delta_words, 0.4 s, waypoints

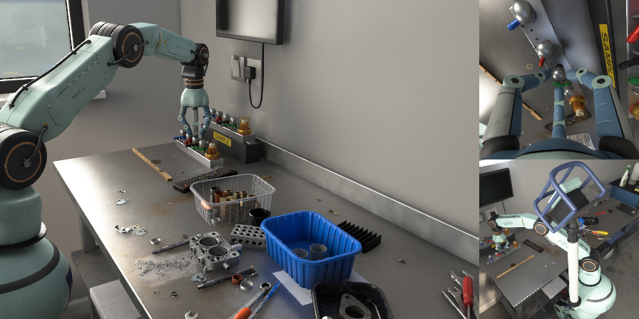R -142 409 1418, 0 100 2, 91 1 -42, 28, tips 0 -23 146, 19 11 146, -19 11 146. Base. Camera 488, 0 34 94, 100 -1 0

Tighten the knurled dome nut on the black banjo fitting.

R left 5 up 46 near 3 tipnear 1 ccw 25 tipright 1 open 36t500478500i519511500m481511500 B500500500
